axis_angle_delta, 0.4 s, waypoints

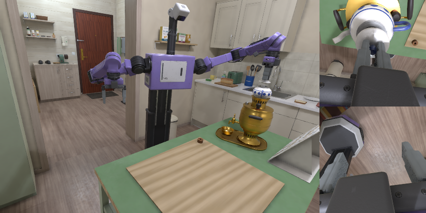R 319 -431 283, 0 0 -100, 0 -100 0, 94. L 494 446 440, 0 0 -100, 31 -95 0, 13. Base. Camera 1226 -507 578, -88 34 -34, 34 94 6

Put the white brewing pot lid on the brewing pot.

right position: 0.0 0.0 0.0
left position: -0.1 0.1 -0.7; gripper: 0.0
base: 0.0 0.0 0.0
